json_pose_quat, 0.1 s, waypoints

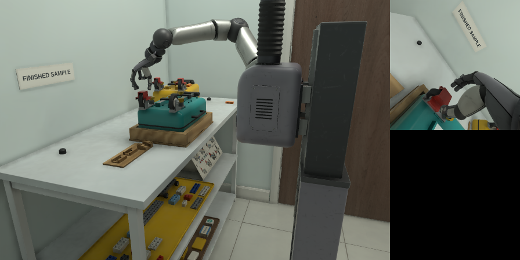R 533 -158 974, 1 -10 -99, 100 -1 1, 43, tips 12 12 104, 20 67 106, 5 68 106, -8 33 55. Base. Camera -31 799 1153, 33 -89 -31, -94 -34 -1
{"arm": {"position": [0.533, -0.158, 0.974], "rotation": [0.038, 0.712, 0.701, -0.032], "gripper": 0.043, "thumb": [0.012, 0.012, 0.104], "index": [0.020, 0.067, 0.106], "middle": [0.005, 0.068, 0.106], "ring": [-0.008, 0.033, 0.055]}, "base": [0.000, 0.000, 0.000]}

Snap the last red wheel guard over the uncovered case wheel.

{"arm": {"position": [0.533, -0.158, 0.983], "rotation": [0.038, 0.711, 0.702, -0.038], "gripper": 0.044, "thumb": [0.012, 0.011, 0.104], "index": [0.019, 0.068, 0.106]}, "base": [-0.001, 0.001, 0.000]}
